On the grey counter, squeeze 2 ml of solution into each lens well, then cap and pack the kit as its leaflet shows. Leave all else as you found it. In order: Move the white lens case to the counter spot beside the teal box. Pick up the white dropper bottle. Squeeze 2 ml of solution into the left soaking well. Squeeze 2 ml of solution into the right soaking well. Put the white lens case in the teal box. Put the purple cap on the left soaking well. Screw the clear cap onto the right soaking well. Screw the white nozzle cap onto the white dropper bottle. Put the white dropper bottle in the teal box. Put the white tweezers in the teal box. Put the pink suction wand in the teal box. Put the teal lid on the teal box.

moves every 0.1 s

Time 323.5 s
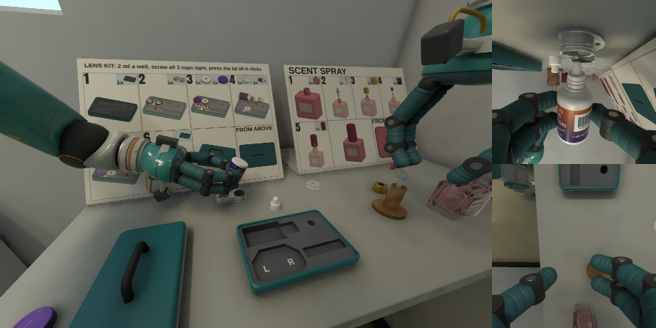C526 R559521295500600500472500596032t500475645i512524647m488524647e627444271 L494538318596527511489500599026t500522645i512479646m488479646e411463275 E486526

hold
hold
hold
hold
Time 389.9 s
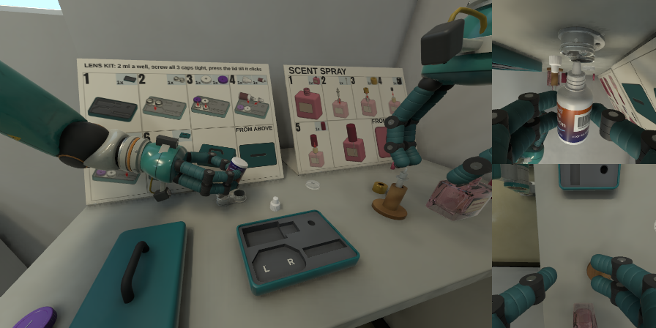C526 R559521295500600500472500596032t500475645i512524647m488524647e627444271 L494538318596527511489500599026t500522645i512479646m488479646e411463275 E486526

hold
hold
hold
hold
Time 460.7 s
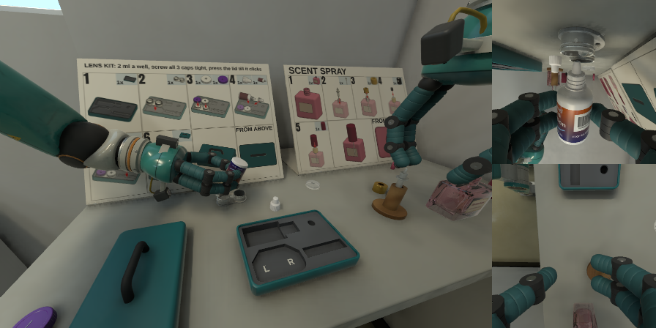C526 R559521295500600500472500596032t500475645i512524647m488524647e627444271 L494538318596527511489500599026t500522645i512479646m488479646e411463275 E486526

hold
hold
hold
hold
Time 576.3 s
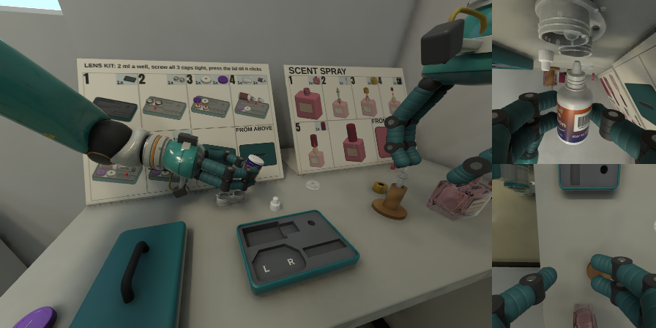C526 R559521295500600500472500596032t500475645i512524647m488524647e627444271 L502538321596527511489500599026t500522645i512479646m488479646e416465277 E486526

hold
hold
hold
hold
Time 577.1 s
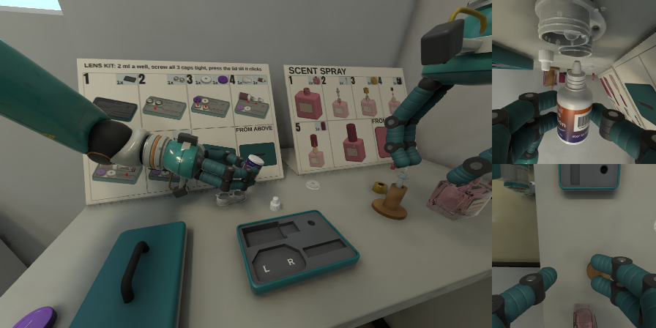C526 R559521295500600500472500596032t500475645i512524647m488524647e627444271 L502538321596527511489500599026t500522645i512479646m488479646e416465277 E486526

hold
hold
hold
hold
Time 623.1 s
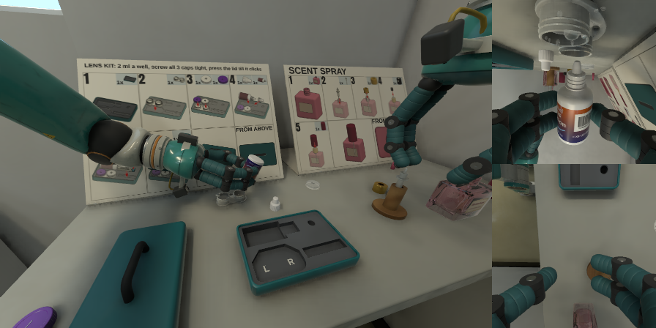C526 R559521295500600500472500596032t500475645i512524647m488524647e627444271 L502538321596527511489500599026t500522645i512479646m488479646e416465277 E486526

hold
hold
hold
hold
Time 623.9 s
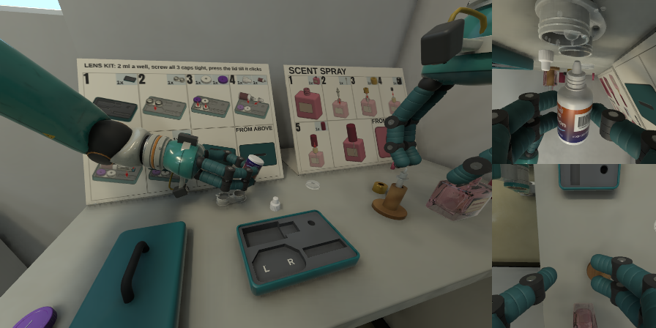C526 R559521295500600500472500596032t500475645i512524647m488524647e627444271 L502538321596527511489500599026t500522645i512479646m488479646e416465277 E486526

hold
hold
hold
hold
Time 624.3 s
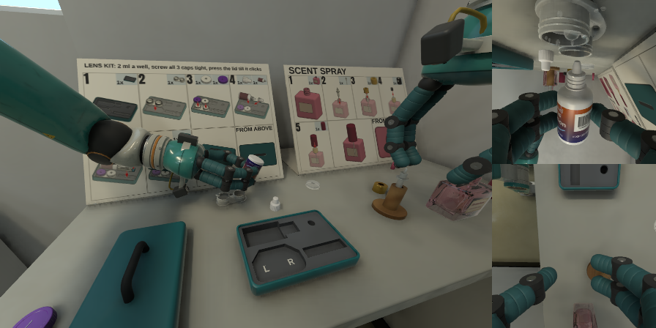C526 R559521295500600500472500596032t500475645i512524647m488524647e627444271 L502538321596527511489500599026t500522645i512479646m488479646e416465277 E486526

hold
hold
hold
hold
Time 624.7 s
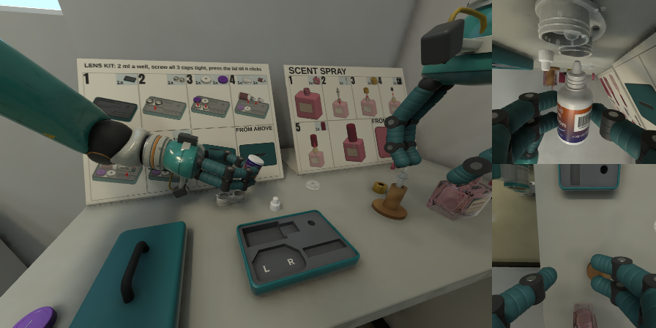C526 R559521295500600500472500596032t500475645i512524647m488524647e627444271 L502538321596527511489500599026t500522645i512479646m488479646e416465277 E486526

hold
hold
hold
hold
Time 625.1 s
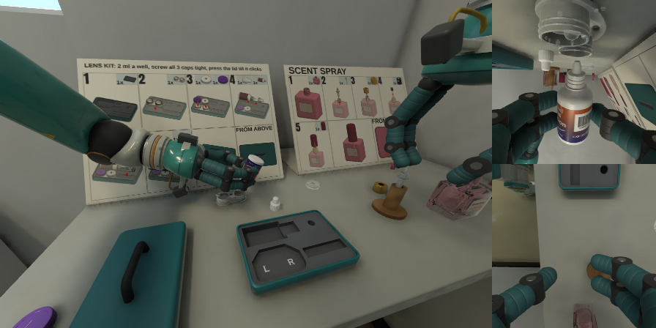C526 R559521295500600500472500596032t500475645i512524647m488524647e627444271 L502538321596527511489500599026t500522645i512479646m488479646e416465277 E486526

hold
hold
hold
hold
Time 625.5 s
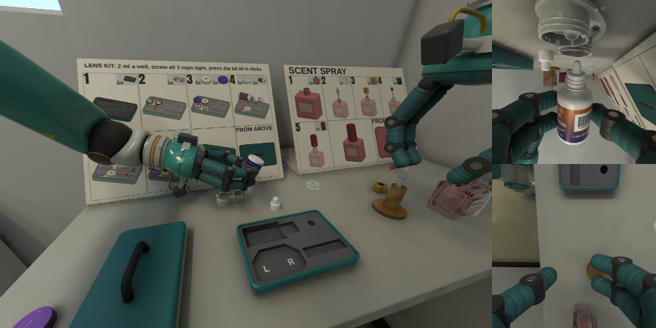C526 R559521295500600500472500596032t500475645i512524647m488524647e627444271 L502538321596527511489500599026t500522645i512479646m488479646e416465277 E486526

hold
hold
hold
hold
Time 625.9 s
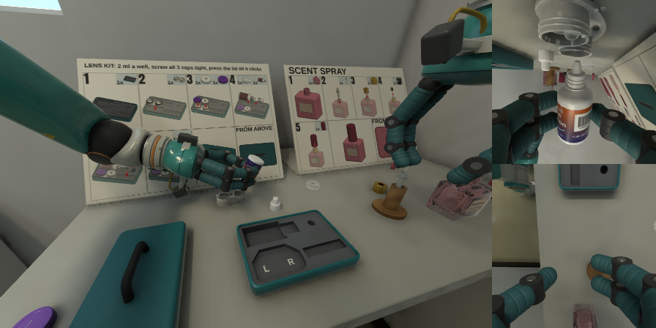C526 R559521295500600500472500596032t500475645i512524647m488524647e627444271 L502538321596527511489500599026t500522645i512479646m488479646e416465277 E486526

hold
hold
hold
hold
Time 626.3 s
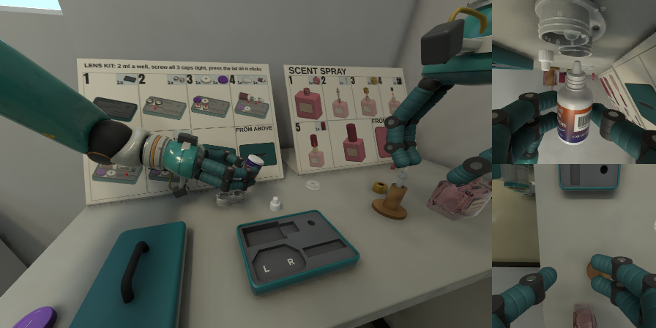C526 R559521295500600500472500596032t500475645i512524647m488524647e627444271 L502538321596527511489500599026t500522645i512479646m488479646e416465277 E486526

hold
hold
hold
hold
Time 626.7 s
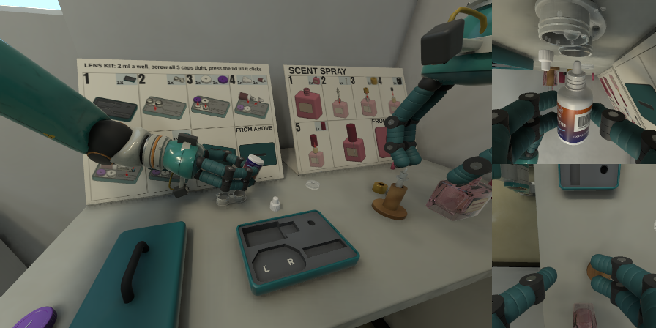C526 R559521295500600500472500596032t500475645i512524647m488524647e627444271 L502538321596527511489500599026t500522645i512479646m488479646e416465277 E486526

hold
hold
hold
hold
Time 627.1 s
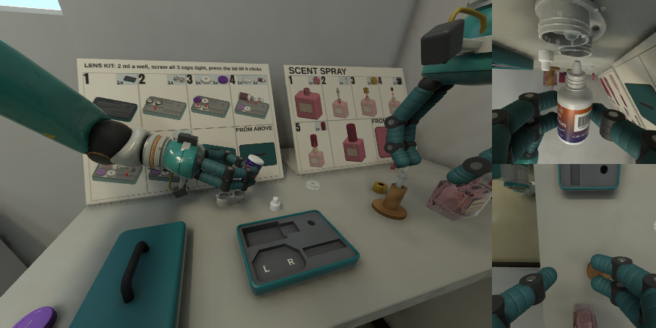C526 R559521295500600500472500596032t500475645i512524647m488524647e627444271 L502538321596527511489500599026t500522645i512479646m488479646e416465277 E486526

hold
hold
hold
hold
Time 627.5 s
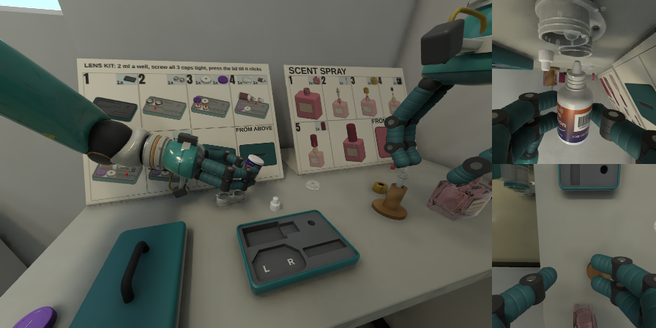C526 R559521295500600500472500596032t500475645i512524647m488524647e627444271 L502538321596527511489500599026t500522645i512479646m488479646e416465277 E486526

hold
hold
hold
hold
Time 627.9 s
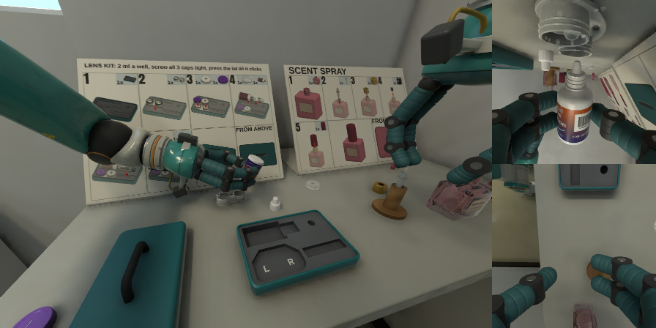C526 R559521295500600500472500596032t500475645i512524647m488524647e627444271 L502538321596527511489500599026t500522645i512479646m488479646e416465277 E486526

hold
hold
hold
hold
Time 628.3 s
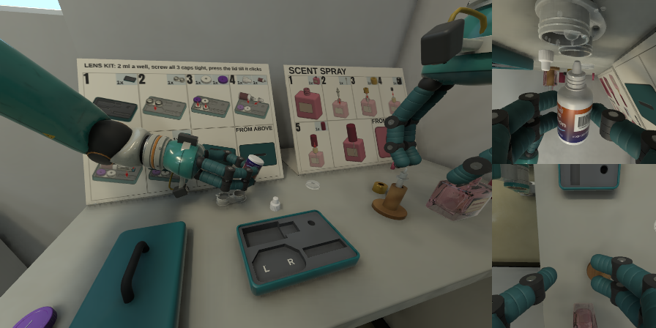C526 R559521295500600500472500596032t500475645i512524647m488524647e627444271 L502538321596527511489500599026t500522645i512479646m488479646e416465277 E486526

hold
hold
hold
Lt500488496m500509497
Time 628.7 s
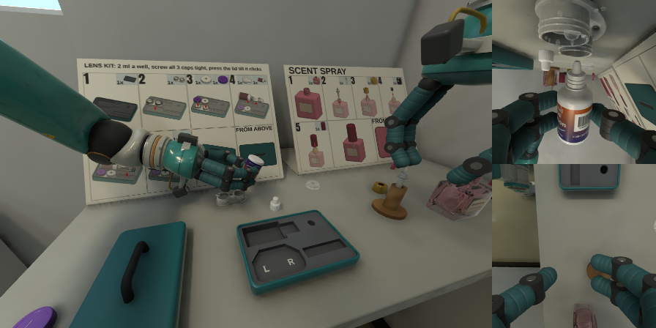C526 R559521295500600500472500596032t500475645i512524647m488524647e627444271 L502538321596527511489500599026t500522645i512479646m488479646e416465277 E486526

hold
hold
hold
hold
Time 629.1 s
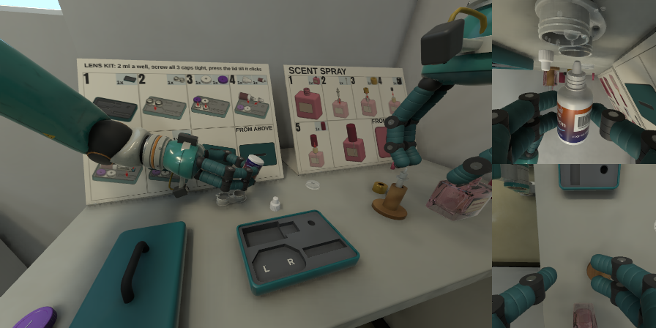C526 R559521295500600500472500596032t500475645i512524647m488524647e627444271 L502538321596527511489500599026t500522645i512479646m488479646e416465277 E486526

hold
hold
hold
hold
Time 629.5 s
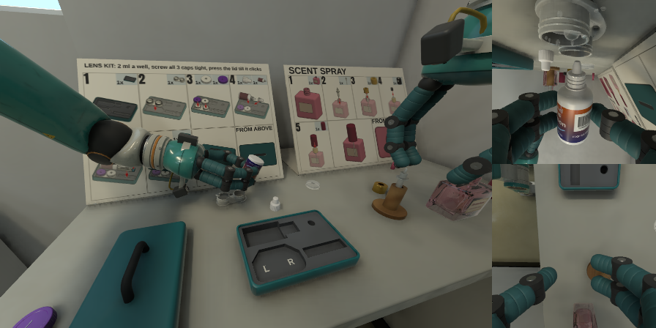C526 R559521295500600500472500596032t500475645i512524647m488524647e627444271 L502538321596527511489500599026t500522645i512479646m488479646e416465277 E486526

hold
hold
hold
hold
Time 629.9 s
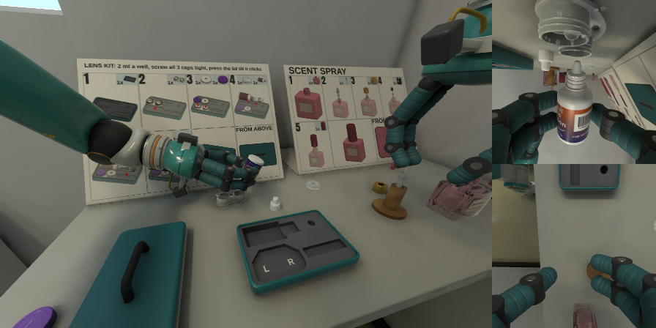C526 R559521295500600500472500596032t500475645i512524647m488524647e627444271 L502538321596527511489500599026t500522645i512479646m488479646e416465277 E486526

hold
hold
hold
hold
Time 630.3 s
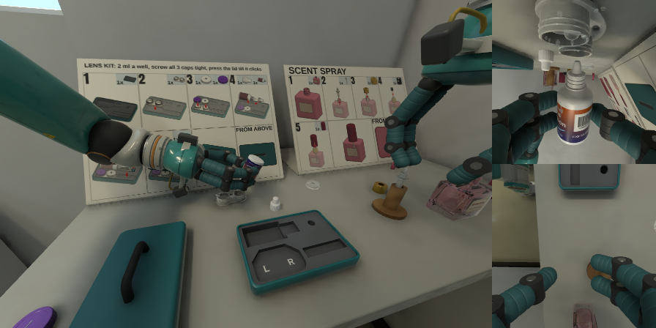C526 R559521295500600500472500596032t500475645i512524647m488524647e627444271 L502538321596527511489500599026t500522645i512479646m488479646e416465277 E486526

hold
hold
hold
hold
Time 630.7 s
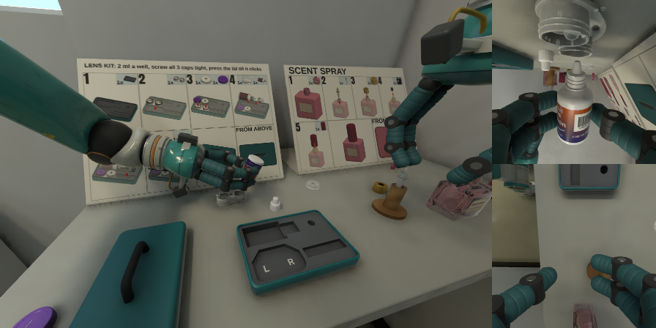C526 R559521295500600500472500596032t500475645i512524647m488524647e627444271 L502538321596527511489500599026t500522645i512479646m488479646e416465277 E486526

hold
hold
hold
hold
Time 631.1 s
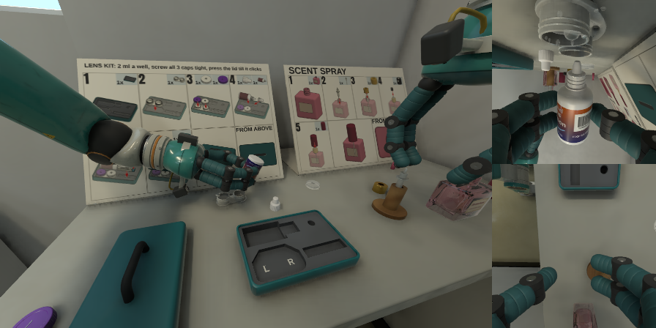C526 R559521295500600500472500596032t500475645i512524647m488524647e627444271 L502538321596527511489500599026t500522645i512479646m488479646e416465277 E486526

hold
hold
hold
hold
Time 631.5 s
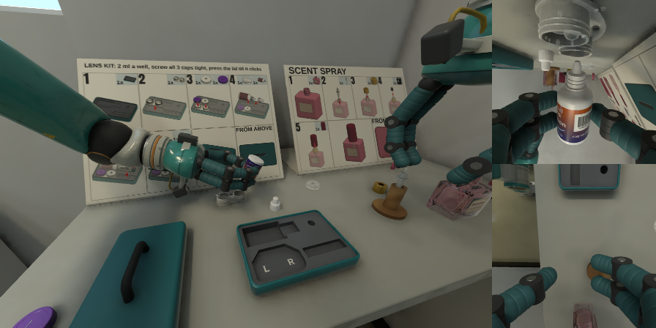C526 R559521295500600500472500596032t500475645i512524647m488524647e627444271 L502538321596527511489500599026t500522645i512479646m488479646e416465277 E486526

hold
hold
hold
hold
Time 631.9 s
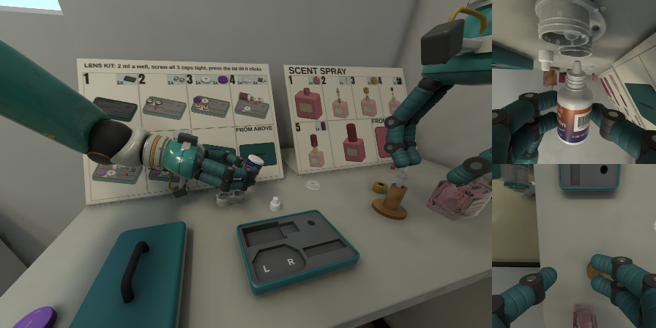C526 R559521295500600500472500596032t500475645i512524647m488524647e627444271 L502538321596527511489500599026t500522645i512479646m488479646e416465277 E486526

hold
hold
hold
hold
